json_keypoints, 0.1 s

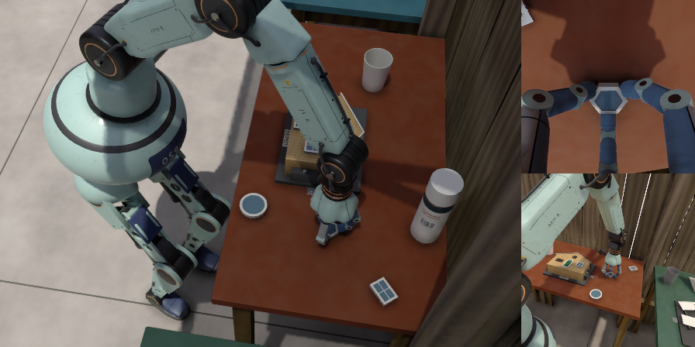R 481 -21 824, 0 0 -100, 89 -46 0, 29, tips 0 -22 146, 20 11 146, -20 12 146. Base. Camera 671 -666 1968, -28 50 -82, 87 49 0
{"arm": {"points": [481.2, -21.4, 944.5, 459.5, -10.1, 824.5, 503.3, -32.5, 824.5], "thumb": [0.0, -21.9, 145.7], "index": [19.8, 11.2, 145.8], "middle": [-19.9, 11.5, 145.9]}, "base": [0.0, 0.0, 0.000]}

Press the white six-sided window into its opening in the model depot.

{"arm": {"points": [480.1, -18.1, 963.7, 465.1, -10.2, 843.6, 495.5, -25.8, 843.7], "thumb": [0.0, -7.6, 138.7], "index": [1.6, 0.8, 135.6], "middle": [-1.2, 1.0, 135.7]}, "base": [0.1, -0.1, 0.000]}
